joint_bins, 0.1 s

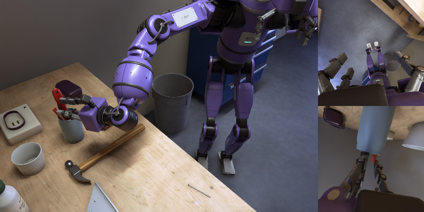R joints 106 69 -121 51 55 -93 -60, 582 -730 162, -32 -93 -20, 95 -32 -4, 22. L joints 142 57 -72 110 -55 98 -91, 413 -11 369, 0 0 -100, 0 -100 0, 128. Torso joints 439. Camera 1200 -358 739, -75 -5 -66, -7 100 0

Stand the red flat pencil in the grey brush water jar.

131 127 126 131 129 125 129 43 128 128 128 128 128 128 128 255 128
